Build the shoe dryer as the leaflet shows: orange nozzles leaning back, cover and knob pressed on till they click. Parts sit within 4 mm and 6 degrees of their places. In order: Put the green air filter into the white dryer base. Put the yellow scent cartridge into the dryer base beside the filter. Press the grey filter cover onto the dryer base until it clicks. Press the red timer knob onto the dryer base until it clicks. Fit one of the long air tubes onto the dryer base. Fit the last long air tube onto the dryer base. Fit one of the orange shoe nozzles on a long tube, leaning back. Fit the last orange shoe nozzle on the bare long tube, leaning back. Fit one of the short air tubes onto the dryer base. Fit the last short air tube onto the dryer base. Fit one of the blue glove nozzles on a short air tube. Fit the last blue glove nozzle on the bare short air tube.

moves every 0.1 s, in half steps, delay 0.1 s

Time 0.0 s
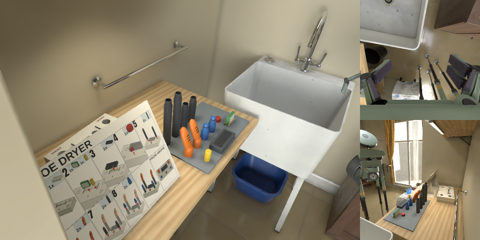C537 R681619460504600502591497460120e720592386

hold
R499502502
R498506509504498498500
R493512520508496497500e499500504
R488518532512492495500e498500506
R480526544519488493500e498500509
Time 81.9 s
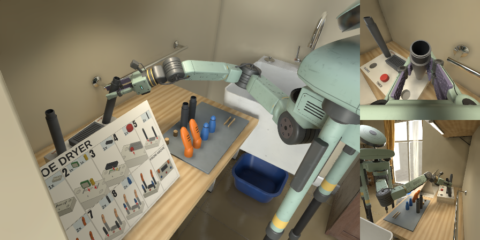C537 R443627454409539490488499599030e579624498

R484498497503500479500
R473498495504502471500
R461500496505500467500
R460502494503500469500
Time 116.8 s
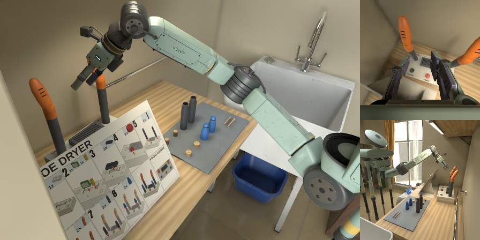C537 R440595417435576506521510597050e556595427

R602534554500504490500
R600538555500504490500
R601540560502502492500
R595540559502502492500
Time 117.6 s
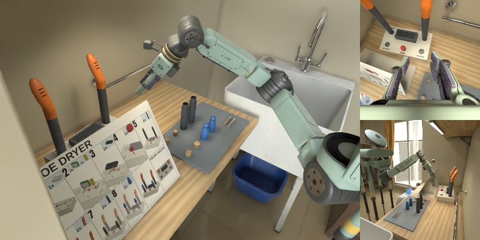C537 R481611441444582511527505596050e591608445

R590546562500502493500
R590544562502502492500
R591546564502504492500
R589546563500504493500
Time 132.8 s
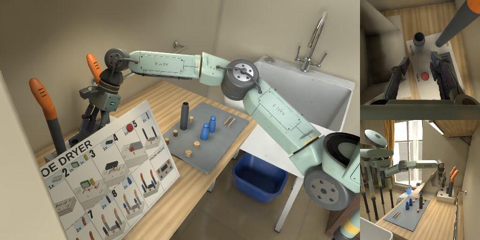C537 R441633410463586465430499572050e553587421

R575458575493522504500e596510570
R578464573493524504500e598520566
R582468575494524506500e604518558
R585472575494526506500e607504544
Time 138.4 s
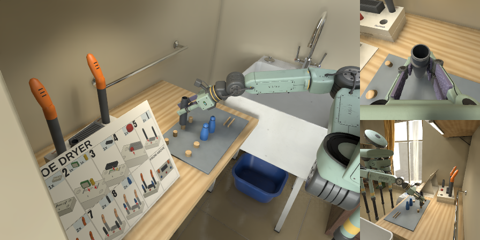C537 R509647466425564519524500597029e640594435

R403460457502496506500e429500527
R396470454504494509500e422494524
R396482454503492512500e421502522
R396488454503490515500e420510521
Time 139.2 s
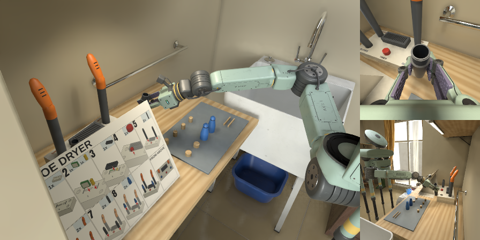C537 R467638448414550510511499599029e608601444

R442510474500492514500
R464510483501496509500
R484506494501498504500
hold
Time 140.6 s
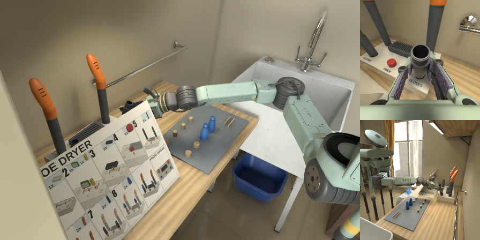C537 R457644443408538505505500600029e603614446

R504506499
R503504501498500494500
R502504499498500487500
R494504499499500477500
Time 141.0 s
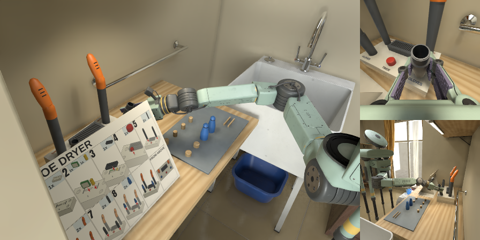C537 R457644443408539505505500600029e602611446

R490504500497502471500
R484506501498502465500
R483508500499502467500
R487506499500500478500e462472487
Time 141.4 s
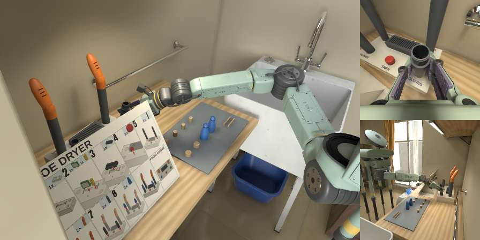C537 R453645443417556505505500600029e592598442

hold
hold
hold
R497510499499500496500
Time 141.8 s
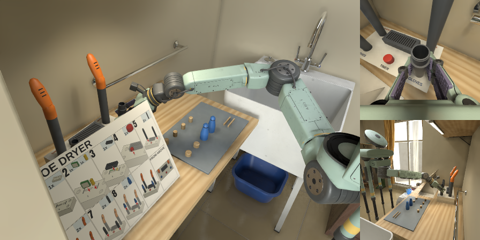C537 R452646443421561505506499600029e590596442

R496522501498500494500
R497524499499500496500
R500518500
R500508500
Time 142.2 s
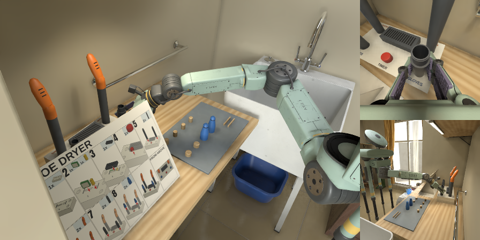C537 R452649443423563504505500600029e588597442

R500506500500500500518
hold
hold
hold
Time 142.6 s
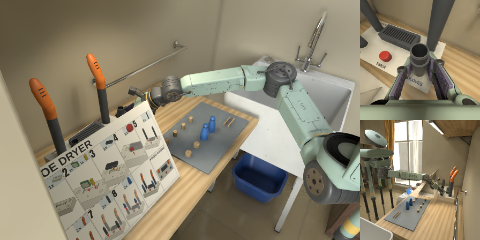C537 R452650443423563504505500600039e588598442

hold
hold
hold
hold
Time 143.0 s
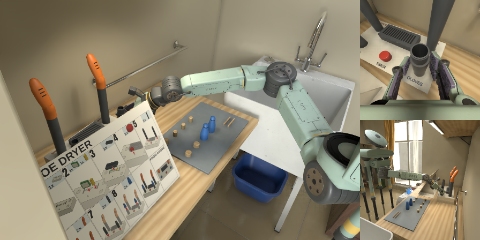C537 R452650443423563504505500600047e588598442

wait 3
R509492499
R521484498500500500505
R545472499499504498500
R568468500499508496500e563476501
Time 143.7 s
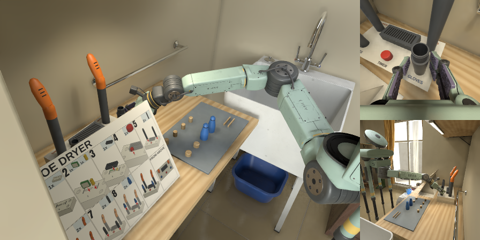C537 R455648443423563505506500600049e593595442

R589466500499510496500e584486503
R600470502499512496500e595504505
R607476505498516494500e599506500
R610482505498516494500e600518498
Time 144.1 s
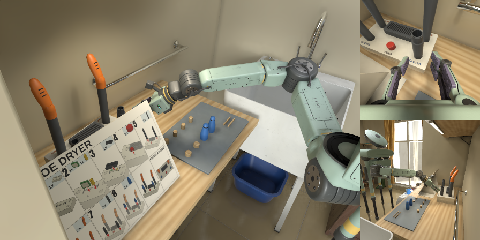C537 R473642443425566511514500599052e611594442

R611486507498516494500e601510489
R610488510498514494500e599496479
R609492511498514494500e598486470
R610498513498512494500e601490463
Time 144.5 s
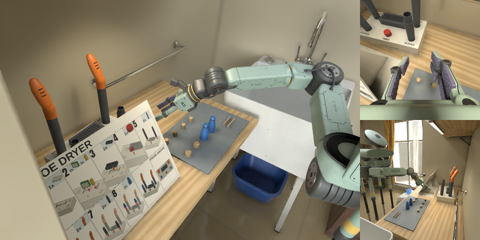C537 R496639444430569518525500597052e632593438

R609504515497512495500
R612508519498512497500
R608512521498510497500
R607518522499508496500
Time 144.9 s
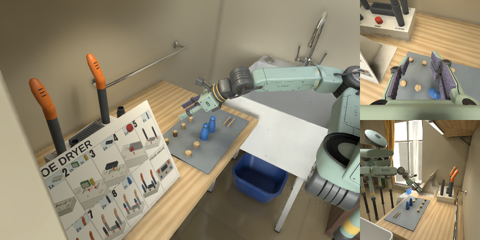C537 R519639447433570524533500594052e652595429

R604526526499508496500
R603532531498506497500
R597542536498504497500
R587552540499504498500
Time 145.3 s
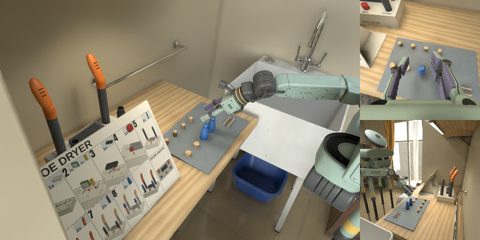C537 R540645453436572526538500593052e669602417

R567560542499504498500
R547562541
R523550530
R506534520
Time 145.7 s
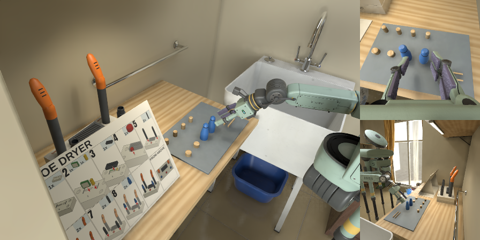C537 R553657461437573527540501592052e676611412

R497516507
R497504502
hold
hold
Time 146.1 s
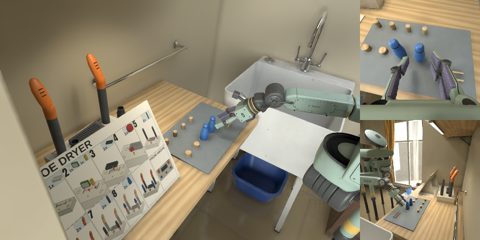C537 R552660463437573527540500592052e675612413

hold
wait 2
R494508502500502500500
R485516506
R471530510
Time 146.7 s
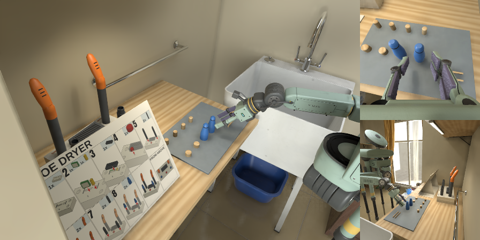C537 R552661463437573528540500591052e674612415

R465538512
R469536511
R480524509
R491512504
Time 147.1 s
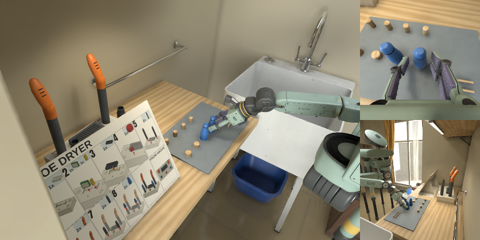C537 R545668465437573527540500591052e669615421

hold
hold
R500498500501500497460
R500498500501500497460
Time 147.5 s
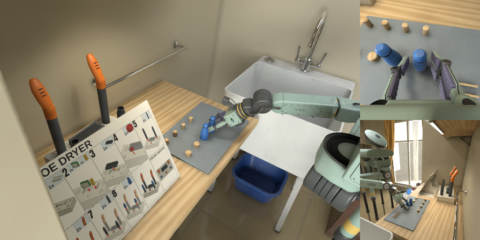C537 R545669466437573528541500591052e668615421

R500500500500500500460
R500502500498502501460
R500500500500500500463
hold
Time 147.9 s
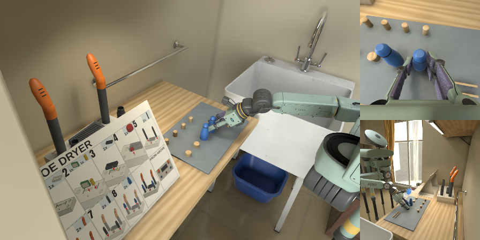C537 R545669466438573528541500591033e668615421

R500500500500500500500
hold
hold
hold
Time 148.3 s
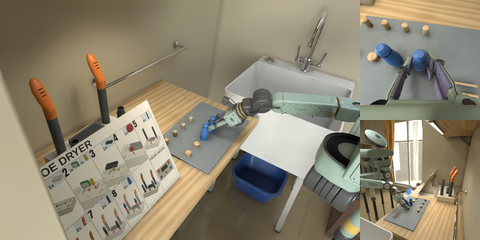C537 R544669466438573528541500591032e668615421

R500486500
R500470500e501478497
R496446501501496502500e498468497
R487428502501490502500
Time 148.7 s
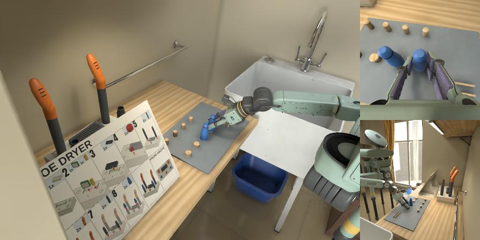C537 R544664466438573528541500591032e668611421

R464416500501480504500
R440414500502470506500
R419424494503464508500
R407432491502462511500
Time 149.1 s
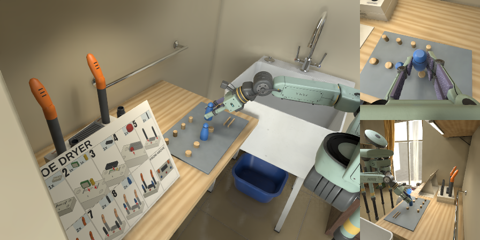C537 R536647466432571518525500597032e661609427

R399444484502462511500
R396448479500462510500
R396456471500462510500
R395462467500462510500
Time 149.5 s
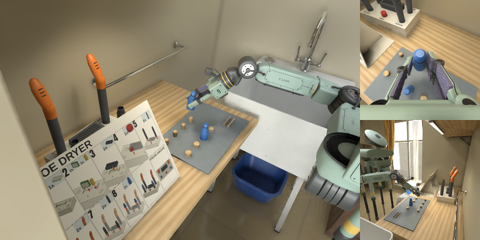C537 R515636462425566498498501600032e643614438

R395468460500464510500
R398472456498466508500
R397474451498466508500
R398476449498466508500
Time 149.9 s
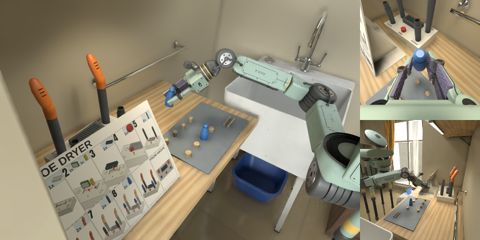C537 R493629454425562477472501596032e620617446

R400480442498468508500
R404484440497470507500
R407488437497472507500
R407490435497474507500
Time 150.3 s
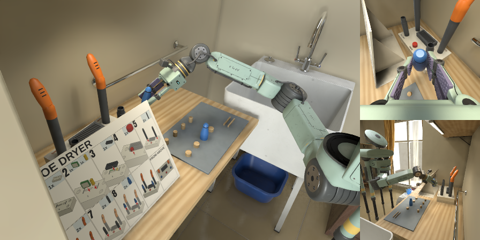C537 R473625442429558459450500586032e596619446

R410492428497476507500
R413494426496478505500
R415496425496478505500
R417500421496480505500
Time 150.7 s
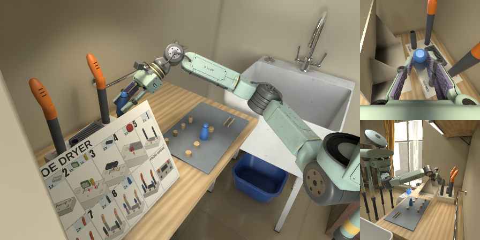C537 R454624427436554445435500576032e574619441

R421502418498482504500
R425502418498484504500
R431504419498486504500
R440508425498490501500
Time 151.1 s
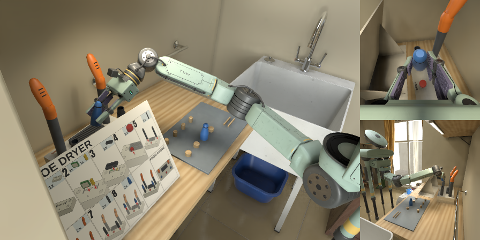C537 R438624410443551436425500566032e556619432

R459510446498494501500
R475508466498496501500
R488504486
hold
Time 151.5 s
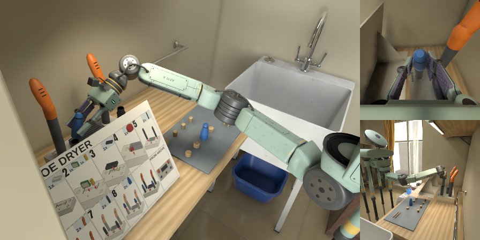C537 R430626400446550432422500563032e549619427

hold
hold
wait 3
R502500496501498502500
R503502493
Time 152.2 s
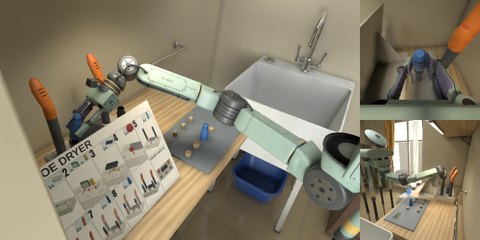C537 R430626399446550432422500563032e549619427

R502508496499500503500
R501516502495500503500
R501516502
R499510498
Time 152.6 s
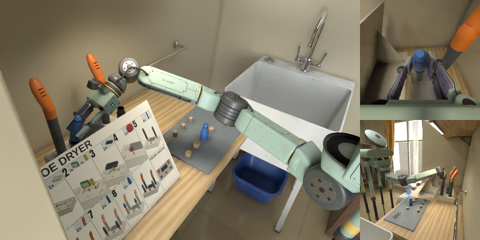C537 R430628399445548431422500562032e550622428

R496506493
R493504490
R492504491507500496500
R494504494513500491500
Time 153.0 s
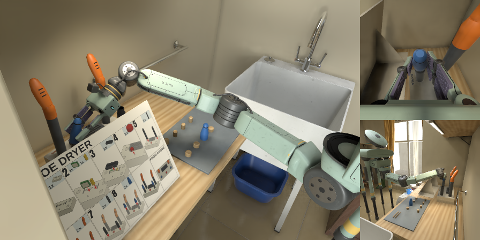C537 R429629398445548431422500562032e549622427

R496504493520500484500
R496506493525500480500
R497502495519500485500
hold
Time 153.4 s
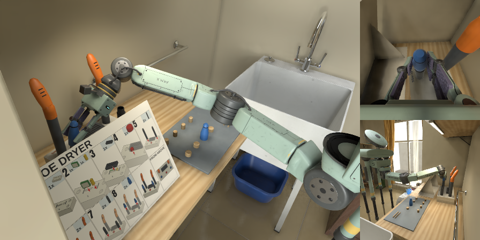C537 R428630396452563439421499562032e544613422

hold
hold
R499506498510500493500
R498510497520500487500
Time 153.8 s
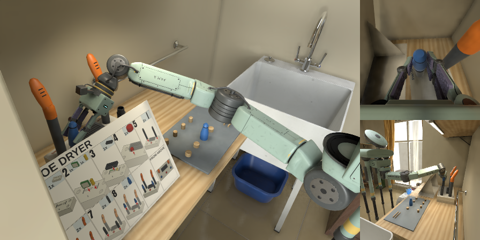C537 R428630396453565440421500562032e543612421

R497512495518500488500
R499512498
R501510502
R501506502497500499517
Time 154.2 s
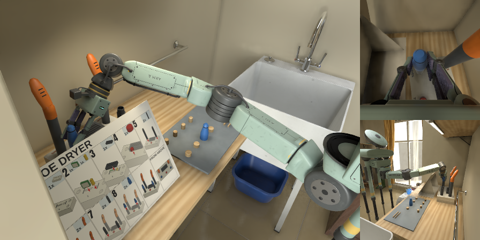C537 R428633396458574447421499562032e541609418

hold
R500502500500500500500
hold
hold
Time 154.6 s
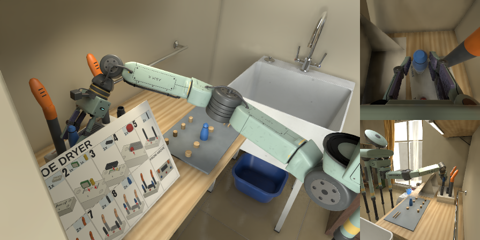C537 R428634396458573447421500562049e541610418

hold
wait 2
R504490507
R513478515500502500503
R527460533500508500500
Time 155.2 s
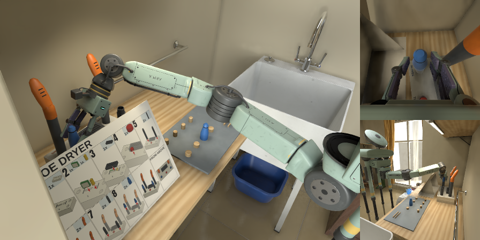C537 R429632397457573447422499562049e542609419

R540448548498514501500
R553442563497520502500
R564448573497526502500
R572460577497530502500e602476561
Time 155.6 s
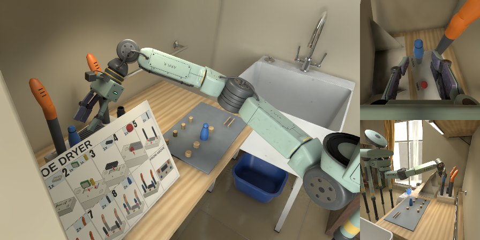C537 R439621409449572453431499573052e555604430

R579470577497530502500
R582484575497530502500
R588492576498530504500
R590502569499530503500
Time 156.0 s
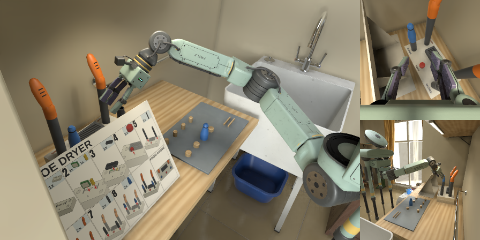C537 R456617425438570464449499586052e579602440

R594508564498528501500
R596516560497528502500
R597522558498528504500
R600528551499526503500
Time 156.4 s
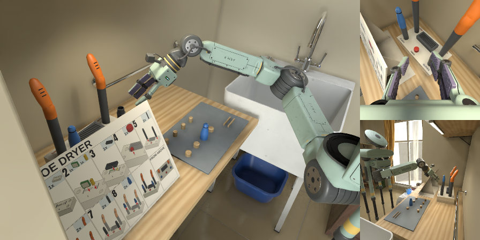C537 R476619438430568477469499595052e605602445

R602530547498526501500
R600534541498524501500
R602540537498522501500
R603542531499520503500
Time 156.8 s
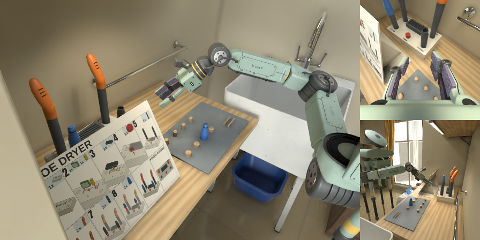C537 R497626446426567490486499599052e630605442

R603544527499520503500
R602546523498520501500
R600550519500518500500
R598552513500516500500
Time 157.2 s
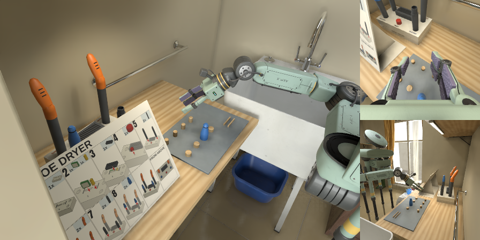C537 R519636451424565501501499600052e652610433

R598554509500514500500
R597560504500512500500
R595566501500512500500
R579570495498510501500
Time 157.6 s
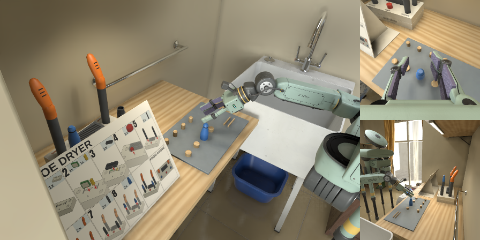C537 R539648452424564509511499599052e671619419

R557568495498508501500
R527556496500506500500
R502536499
R493516500
